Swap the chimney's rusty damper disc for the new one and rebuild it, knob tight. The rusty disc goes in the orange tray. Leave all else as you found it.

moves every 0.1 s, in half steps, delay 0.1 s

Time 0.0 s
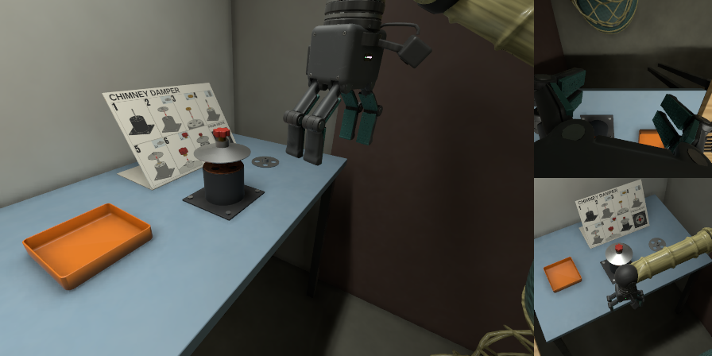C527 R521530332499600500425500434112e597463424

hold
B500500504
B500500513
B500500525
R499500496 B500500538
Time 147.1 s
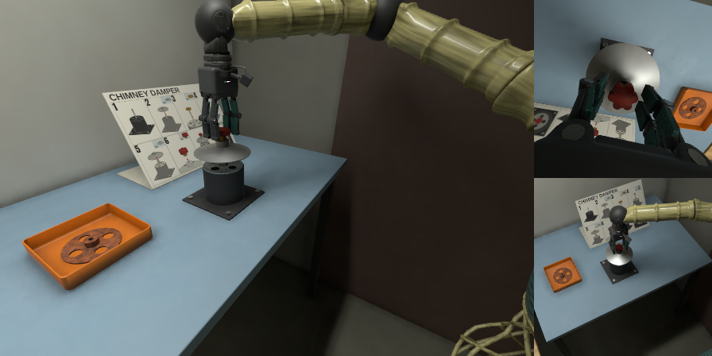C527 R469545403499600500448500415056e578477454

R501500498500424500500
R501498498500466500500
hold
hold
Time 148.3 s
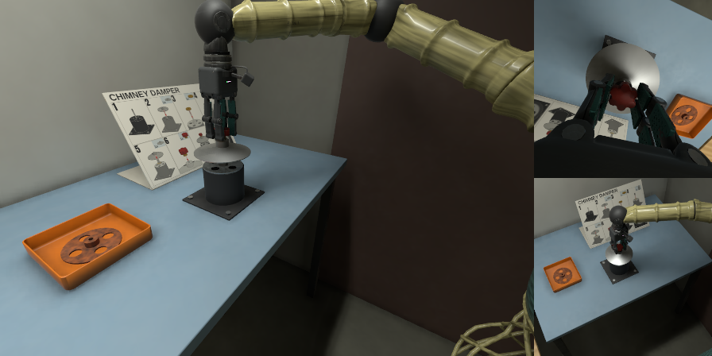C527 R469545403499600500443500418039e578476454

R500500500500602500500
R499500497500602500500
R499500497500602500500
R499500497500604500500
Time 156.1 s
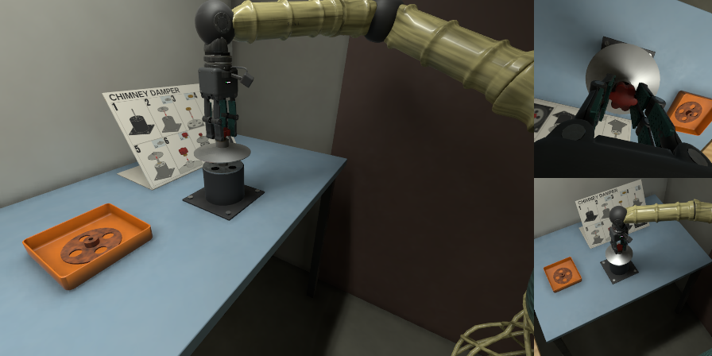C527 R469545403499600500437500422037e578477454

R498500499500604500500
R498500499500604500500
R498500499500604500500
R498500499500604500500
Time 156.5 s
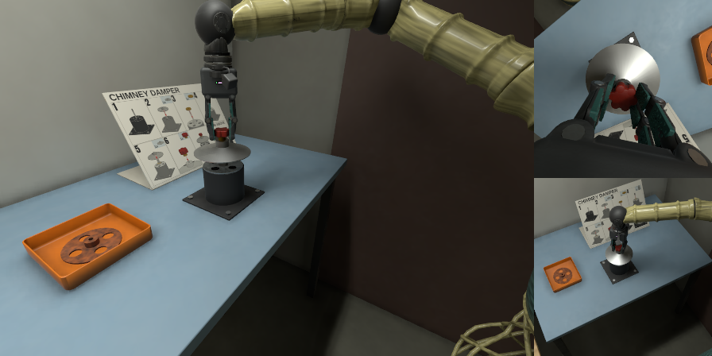C527 R469545403499600500401499489037e578472452

R498500499500604500500
R498500499500604500500
R498500499500606500500
R498500499500608500500
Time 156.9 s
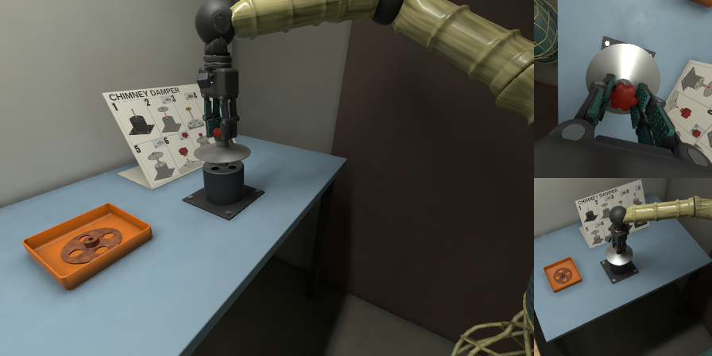C527 R469545403499600500422500562037e578467449

R499500497500608500500
R499500497500608500500
R499500497500608500500
R499500497500610500500e498458468
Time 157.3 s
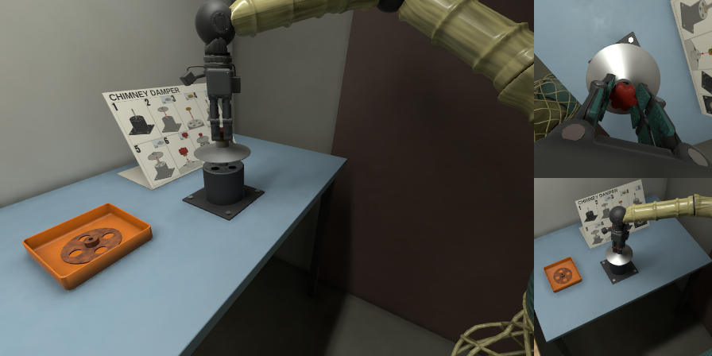C527 R469546403499600500491500600037e578460444

R499500497500596500500
R498500499500566500500
R498498499500544500500
R498498499500538500500
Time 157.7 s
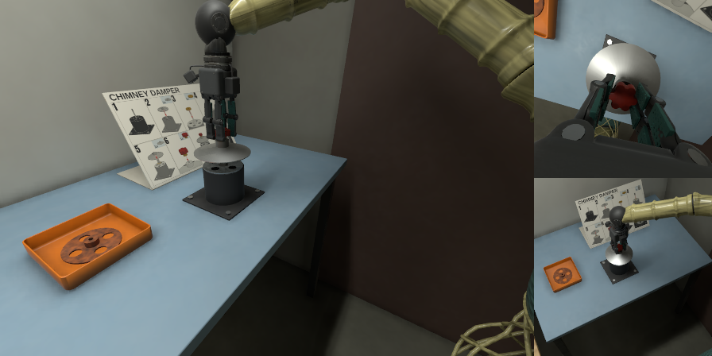C527 R469546403499600500550500587037e578453439

R499498497500538500500
R499498497500536500500
R499498497500536500500
R499498497500538500500
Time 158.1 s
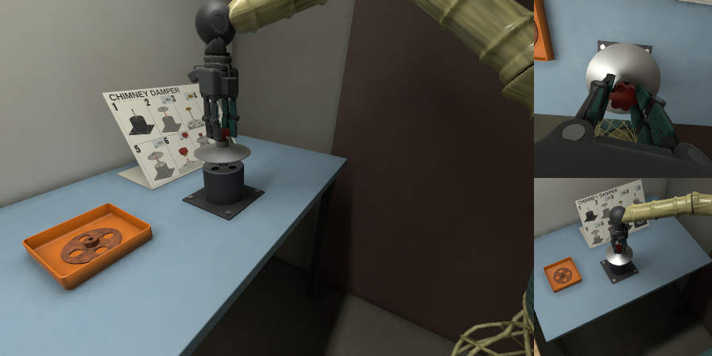C527 R469546403500600500570500571037e578450436

R499498497500540500500
R499498497500540500500
R499498497500536500500
R499498497500526500500
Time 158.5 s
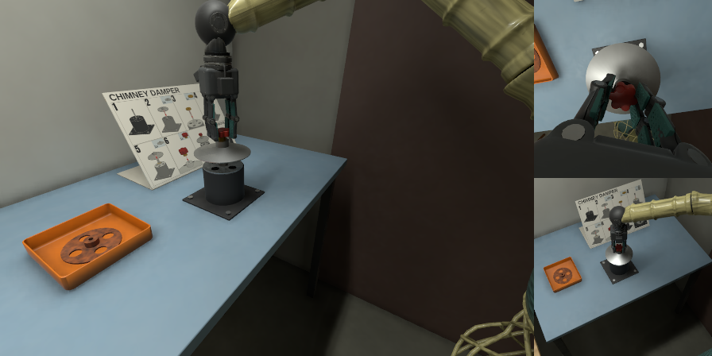C527 R469546403500600500586500550036e578447434

R499498497500520500500
R498498499500518500500
R499498497500518500500
R499498497500520500500
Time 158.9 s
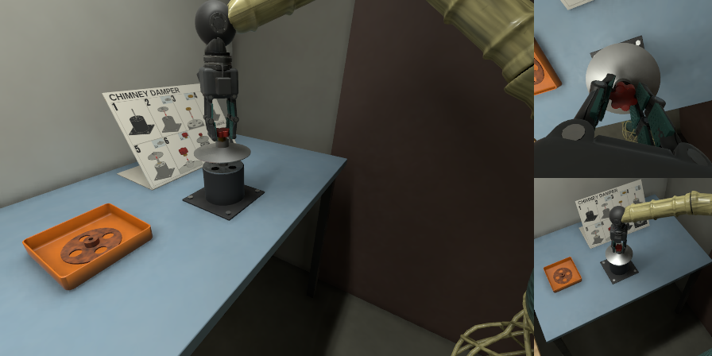C527 R469546403500600500591500541036e578446432

R499498497500520500500
R499498497502518501500
R499498497500518500500
R499498497500520500500
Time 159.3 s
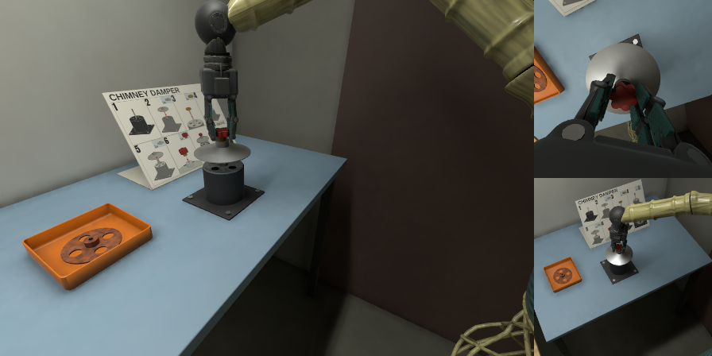C527 R469546403500600500594500533036e577445431

R499498497500520500500
R501500498500500500500
hold
hold
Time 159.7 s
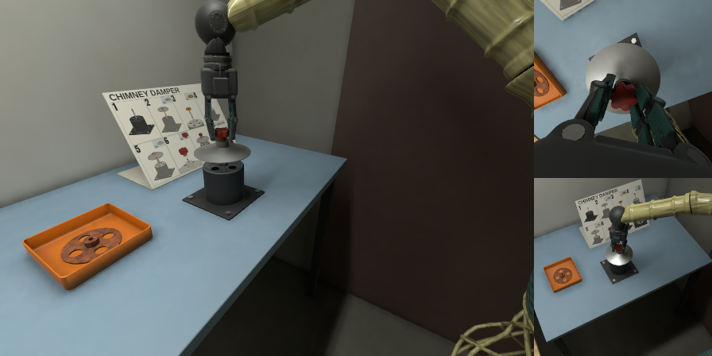C527 R469546403500600500596500528036e577444431

hold
hold
R501500498500500500500
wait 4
R501500498500500500520
R501498498
R501498498500498500500
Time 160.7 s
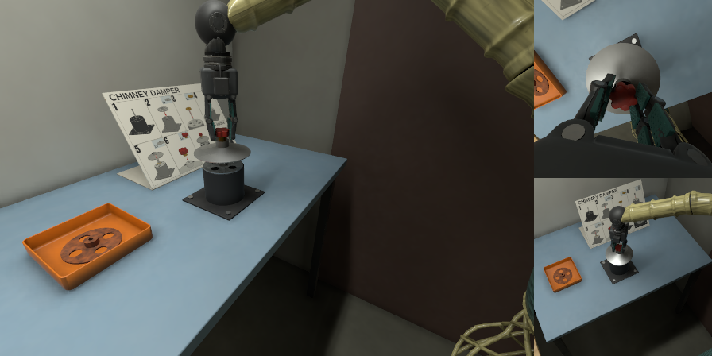C527 R469546403499600500596501529039e578444431

hold
R500500500
hold
hold
hold
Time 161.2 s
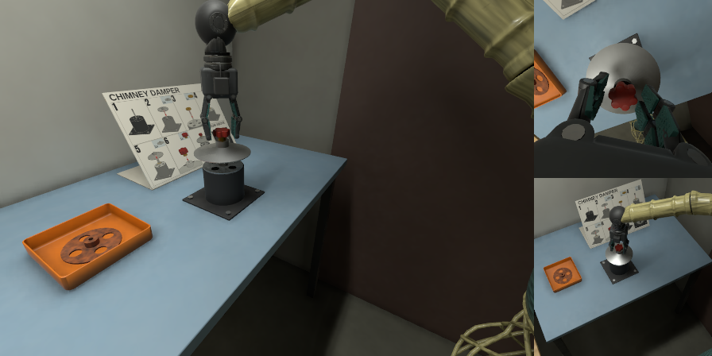C527 R469546403499600500595501530057e578444431

R501456498
R501414498500498500500
R508402494500486500500
R516418489501474498500
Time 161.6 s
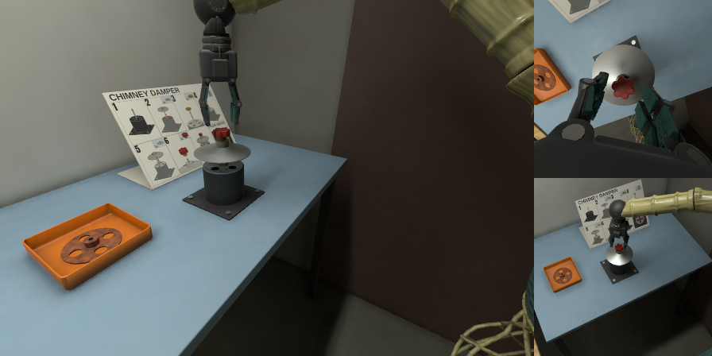C527 R469534403499600500595501532057e580442430

R527438482501470498500
R542450474500470500500
R557460466500470500500
R566472461501472498500
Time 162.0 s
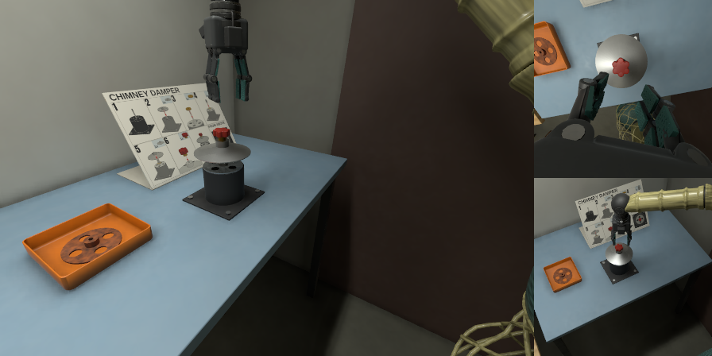C527 R477521398499600500585501552057e588438432

R557486462501478498500
R543496472501484498500
R524500485
R508500494498498499500
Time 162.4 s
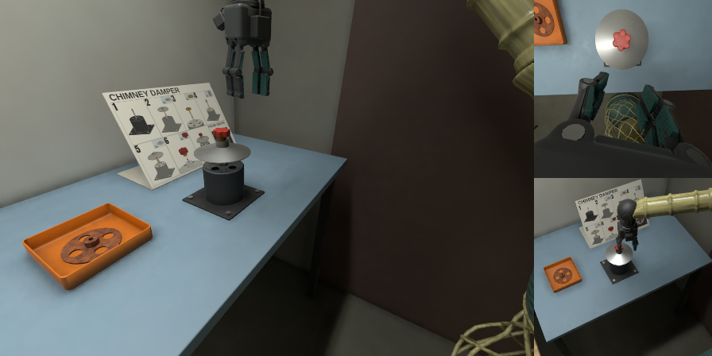C527 R488518391499600501576500565057e596435435

hold
hold
hold
hold
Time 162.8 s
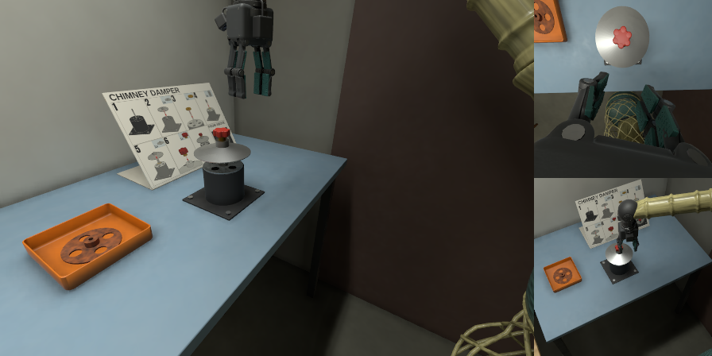C527 R488518391499600500576500565057e597435435

hold
hold
hold
hold
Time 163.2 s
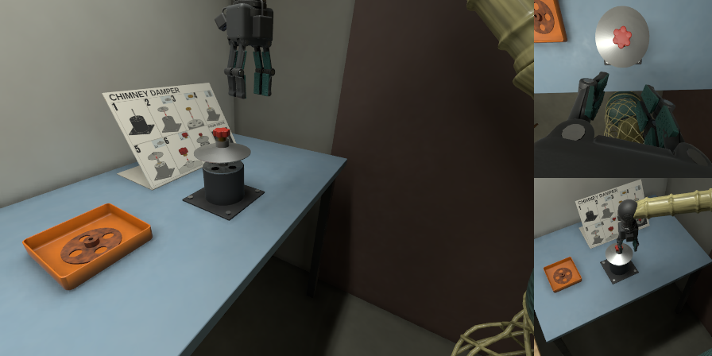C527 R488518391500600500576500565057e597436435

hold
hold
hold
hold
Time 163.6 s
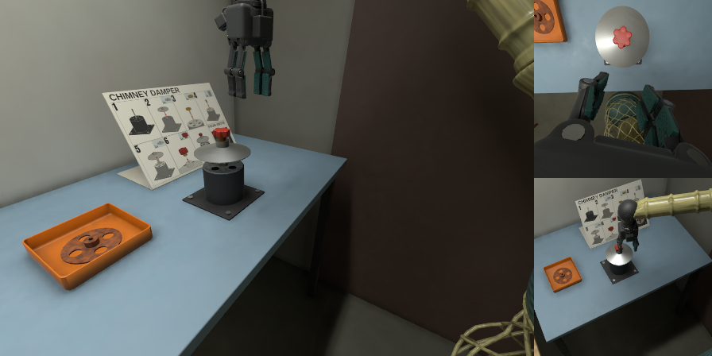C527 R488518391500600500576500565057e597436435

done
